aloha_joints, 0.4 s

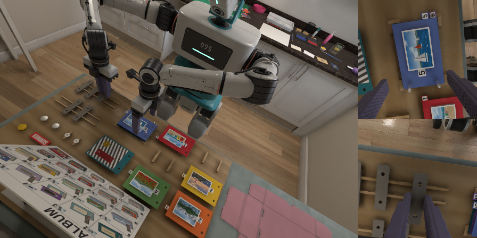R joints 103 67 -105 117 93 -84 49, 398 -308 63, 1 0 -100, 0 100 0, 23. L joints 107 -1 -107 81 -70 76 -13, 436 -66 92, 1 -1 -100, -100 0 -1, 105. Torso joints 359. Camera 793 135 684, -61 -12 -78, -47 86 23
[1.872, -0.013, -1.860, 1.406, -1.220, 1.334, -0.235, 0.82, 1.794, 1.173, -1.841, 2.040, 1.616, -1.472, 0.854, 0.18, 0.359]

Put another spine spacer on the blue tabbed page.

[1.830, 0.097, -1.882, 1.270, -1.237, 1.380, -0.470, 0.55, 1.789, 0.888, -1.796, 2.025, 1.669, -1.460, 1.116, 0.00, 0.360]
